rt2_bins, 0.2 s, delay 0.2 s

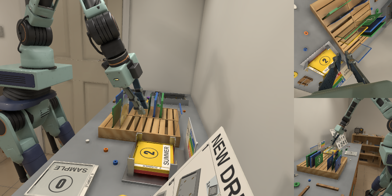R 545 -169 967, 35 38 -86, 22 86 47, 17. Base. Camera 628 -742 1178, -11 95 -29, 99 14 7

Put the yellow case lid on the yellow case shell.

0 126 146 134 107 127 188 224 128 128 128
